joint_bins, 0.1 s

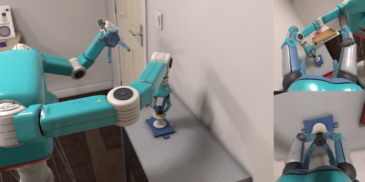R joints 89 28 -67 61 -91 95 -163, 563 -100 102, -2 2 -100, 83 55 -1, 26, tips 0 -17 122, 20 0 122, 0 22 122, -20 0 122. L joints 48 31 4 97 -61 87 -112, 440 149 309, -17 -98 -7, -95 14 30, 126, tips 0 73 123, 73 0 123, 0 -73 123, -73 0 123. Torso joints 413. Base. Camera 211 -918 711, 26 82 -51, 95 -32 -4

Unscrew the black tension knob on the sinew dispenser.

128 128 128 128 128 128 128 22 128 128 128 127 128 127 128 128 128 128 128 128 128 128 128 128 128 128 128 255 128 128 128 128 128 128 128 128 128 128 128 128 128 128 128 128
